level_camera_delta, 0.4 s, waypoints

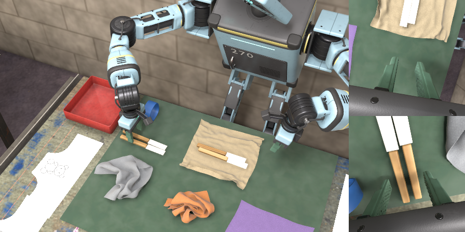R -191 1260 1014, 1 100 1, -45 1 -89, 56. L 297 1142 859, -21 97 12, 44 -2 90, 30. Base. Camera 2158, -3 75 66, 100 3 0

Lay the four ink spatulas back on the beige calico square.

R493524504500500500500 L500500500 B500500500
